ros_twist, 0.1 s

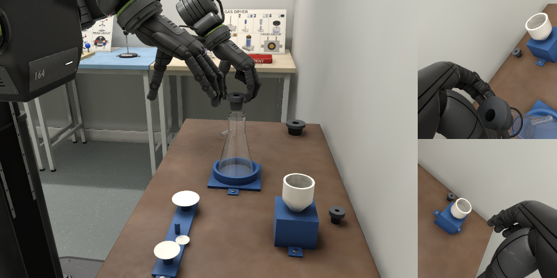R 480 -233 272, 0 0 -100, 100 0 0, 81, tips 13 -10 103, 18 89 104, 3 90 105, -11 90 102, -24 88 86. L 538 4 202, 0 0 -100, -97 26 0, 38, tips 14 -13 104, 20 -63 105, 5 -64 105, -8 -36 47, -18 -35 43. Camera 602 -724 425, -16 90 -41, 99 17 -1

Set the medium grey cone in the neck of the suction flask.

right_twist: {linear: {x: 0.000, y: 0.000, z: 0.000}, angular: {x: 0.00, y: 0.00, z: 0.00}}
right_gripper: {position: 0.081}
right_thumb: {thumb_x: 0.000, thumb_y: 0.000, thumb_z: 0.000}
right_index: {index_x: 0.000, index_y: 0.000, index_z: 0.000}
right_middle: {middle_x: 0.000, middle_y: 0.000, middle_z: 0.000}
right_ring: {ring_x: 0.000, ring_y: 0.000, ring_z: 0.000}
right_little: {little_x: 0.000, little_y: 0.000, little_z: 0.000}
left_twist: {linear: {x: 0.010, y: -0.002, z: -0.040}, angular: {x: 0.00, y: 0.00, z: 0.00}}
left_gripper: {position: 0.022}
left_thumb: {thumb_x: -0.013, thumb_y: -0.003, thumb_z: 0.001}
left_index: {index_x: 0.000, index_y: 0.000, index_z: 0.000}
left_middle: {middle_x: 0.000, middle_y: 0.000, middle_z: 0.000}
left_ring: {ring_x: 0.001, ring_y: -0.001, ring_z: 0.010}
left_little: {little_x: 0.000, little_y: 0.000, little_z: 0.000}
